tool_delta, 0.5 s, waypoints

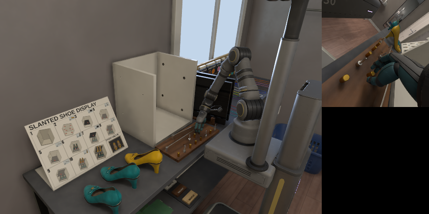R 244 732 1145, 0 100 0, -66 0 -75, 22, tips 12 22 105, 20 57 105, 5 57 105. Base. Camera 773, 1 45 89, 100 -2 0

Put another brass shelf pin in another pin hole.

R500500504500500500490t500505500i500495500m500495500 B500500500
